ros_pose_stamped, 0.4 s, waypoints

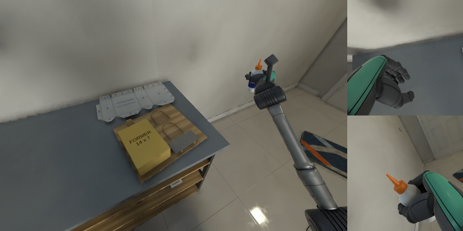R 696 -334 218, 91 24 -33, 30 -95 12, 2, tips 15 34 122, 21 54 124, 4 49 122, -13 54 120, -28 88 110. L 552 567 333, -26 -37 -89, -49 -74 46, 26, tips 15 -26 125, 21 -67 126, 4 -67 125, -13 -68 121, -27 -70 109. Base. Head 0 34. Camera 170 -1 494, 71 0 -70, 0 -100 0
right_pose: {position: {x: 0.6956, y: -0.3340, z: 0.2183}, orientation: {x: -0.800, y: -0.157, z: -0.578, w: 0.038}}
right_gripper: {position: 0.0023}
right_thumb: {thumb_x: 0.0149, thumb_y: 0.0341, thumb_z: 0.1224}
right_index: {index_x: 0.0212, index_y: 0.0535, index_z: 0.1240}
right_middle: {middle_x: 0.0042, middle_y: 0.0492, middle_z: 0.1224}
right_ring: {ring_x: -0.0128, ring_y: 0.0542, ring_z: 0.1204}
right_little: {little_x: -0.0277, little_y: 0.0877, little_z: 0.1097}
left_pose: {position: {x: 0.5520, y: 0.5675, z: 0.3333}, orientation: {x: 0.930, y: -0.283, z: -0.074, w: 0.223}}
left_gripper: {position: 0.0258}
left_thumb: {thumb_x: 0.0148, thumb_y: -0.0263, thumb_z: 0.1247}
left_index: {index_x: 0.0215, index_y: -0.0671, index_z: 0.1259}
left_middle: {middle_x: 0.0036, middle_y: -0.0671, middle_z: 0.1255}
left_ring: {ring_x: -0.0125, ring_y: -0.0681, ring_z: 0.1215}
left_little: {little_x: -0.0275, little_y: -0.0696, little_z: 0.1089}
base: {forward: 0.0000, left: 0.0000, turn_left: 0.000}
head: {pan: -0.002, tilt: 0.593}

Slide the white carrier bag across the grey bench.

right_pose: {position: {x: 0.6952, y: -0.3332, z: 0.2192}, orientation: {x: -0.800, y: -0.157, z: -0.577, w: 0.038}}
right_gripper: {position: 0.0000}
right_thumb: {thumb_x: 0.0163, thumb_y: 0.0442, thumb_z: 0.1196}
right_index: {index_x: 0.0207, index_y: 0.0460, index_z: 0.1209}
right_middle: {middle_x: 0.0042, middle_y: 0.0490, middle_z: 0.1231}
right_ring: {ring_x: -0.0122, ring_y: 0.0515, ring_z: 0.1195}
right_little: {little_x: -0.0272, little_y: 0.0894, little_z: 0.1087}
left_pose: {position: {x: 0.5635, y: 0.5528, z: 0.3173}, orientation: {x: 0.926, y: -0.306, z: -0.070, w: 0.212}}
left_gripper: {position: 0.0382}
left_thumb: {thumb_x: 0.0148, thumb_y: -0.0183, thumb_z: 0.1247}
left_index: {index_x: 0.0215, index_y: -0.0751, index_z: 0.1259}
left_middle: {middle_x: 0.0037, middle_y: -0.0751, middle_z: 0.1255}
left_ring: {ring_x: -0.0125, ring_y: -0.0760, ring_z: 0.1215}
left_little: {little_x: -0.0275, little_y: -0.0776, little_z: 0.1089}
base: {forward: -0.0001, left: 0.0002, turn_left: 0.000}
